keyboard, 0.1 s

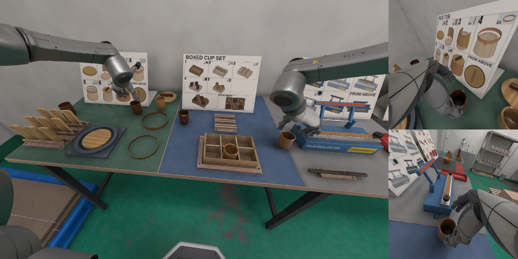R 397 384 404, 12 95 30, 94 0 -35, 74, tips 11 6 134, 26 96 136, 7 96 135, -11 43 71. L -332 384 657, 17 93 32, 88 0 -47, 76, tips 11 -5 134, 26 -97 136, 7 -97 136, -11 -43 71. Base. Head 6 43. Camera 495, 0 69 72, 100 0 0

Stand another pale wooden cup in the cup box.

R> d1 f6 x2 index 0 -1 0 middle 0 -2 0
